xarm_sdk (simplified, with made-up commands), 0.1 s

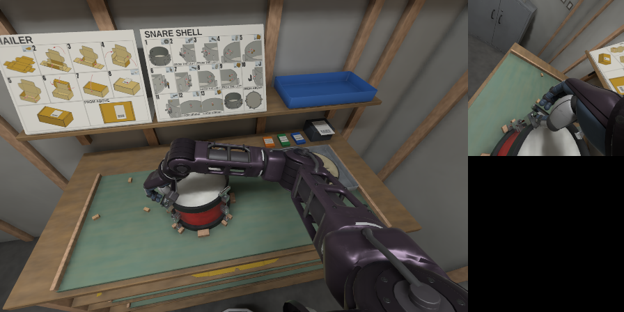R 476 46 228, -2 -2 -100, 53 85 -2, 17, tips 12 25 104, 20 54 105, 6 54 106, -8 34 55, -18 33 50. Base. Head -22 46. Camera 126 -32 707, 64 -26 -72, -37 -93 0
arm.set_servo_cartesian([476.1, 46.4, 227.8, -178.7, -0.2, 147.9])
arm.set_gripper_position(175)
arm.move_thumb(12.4, 24.7, 104.4)
arm.move_index(19.5, 53.7, 105.1)
arm.move_middle(5.9, 54.1, 105.7)
arm.move_ring(-8.4, 34.0, 55.1)
arm.move_little(-18.2, 32.9, 50.3)
base.move(0.0, 0.0, 0.0)
head.move(-22.0, 45.9)

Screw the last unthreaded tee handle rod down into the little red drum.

arm.set_servo_cartesian([476.5, 46.3, 225.4, -178.7, -0.1, 148.0])
arm.set_gripper_position(174)
arm.move_thumb(12.4, 24.5, 104.5)
arm.move_index(19.5, 53.6, 105.1)
arm.move_middle(5.9, 54.0, 105.8)
arm.move_ring(-8.5, 34.0, 55.2)
arm.move_little(-17.8, 32.9, 49.6)
base.move(-0.1, 0.0, 0.0)
head.move(-21.9, 45.9)
